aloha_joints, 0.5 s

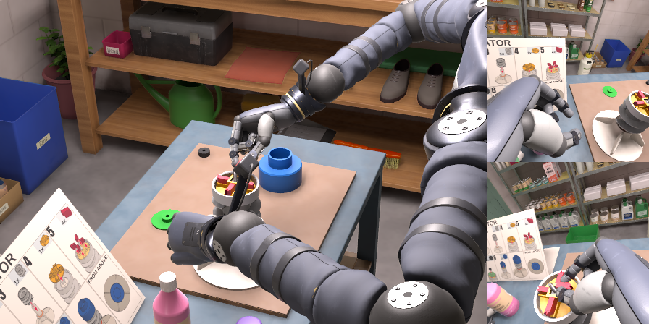R joints 58 51 -81 123 19 -36 120, 492 -20 224, 5 82 -57, 100 -7 -1, 0, tips 15 36 124, 16 55 125, 7 45 63, -10 42 56, -22 41 51. L joints 70 92 -87 128 87 -21 51, 442 245 261, 3 -71 -70, -100 -5 0, 8, tips 15 -30 124, 16 -64 125, 6 -43 74, -10 -40 66, -22 -39 59. Torso joints 708. Base. Camera 17 1151 1040, 31 -78 -54, -94 -35 -4
[1.226, 1.602, -1.513, 2.235, 1.515, -0.372, 0.898, 0.09, 0.015, -0.030, 0.124, 0.016, -0.064, 0.125, 0.006, -0.043, 0.074, -0.010, -0.040, 0.066, -0.022, -0.039, 0.059, 1.009, 0.886, -1.421, 2.149, 0.335, -0.630, 2.103, 0.00, 0.015, 0.036, 0.124, 0.016, 0.055, 0.125, 0.007, 0.045, 0.063, -0.010, 0.042, 0.056, -0.022, 0.041, 0.051, 0.708, 0.000, 0.000, 0.000]

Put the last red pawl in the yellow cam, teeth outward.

[1.226, 1.602, -1.513, 2.235, 1.515, -0.372, 0.898, 0.09, 0.015, -0.030, 0.124, 0.015, -0.064, 0.125, 0.006, -0.043, 0.074, -0.010, -0.040, 0.065, -0.021, -0.039, 0.059, 0.962, 0.875, -1.403, 2.142, 0.283, -0.644, 2.131, 0.00, 0.017, 0.046, 0.121, 0.018, 0.045, 0.122, 0.006, 0.044, 0.063, -0.011, 0.042, 0.056, -0.021, 0.041, 0.051, 0.708, 0.000, 0.000, 0.000]
